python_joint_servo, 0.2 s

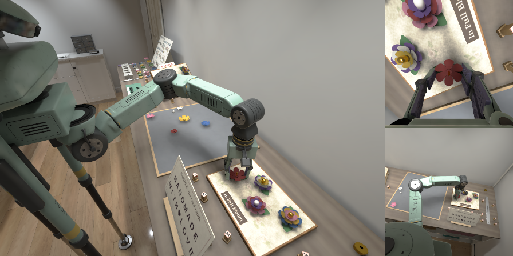R joints -23 106 88 97 73 90 43, 687 -233 903, 0 0 -100, -89 45 0, 55. Torso joints 617. Base. Camera 397 -567 1406, 29 76 -58, 92 -38 -4
arm.servo_j([-0.408, 1.855, 1.531, 1.695, 1.280, 1.573, 0.747])
arm.gripper.move(0.055)
torso.move(0.617)
base.move(0.000, 0.000, 0.000)

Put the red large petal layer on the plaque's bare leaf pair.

arm.gripper.move(0.064)
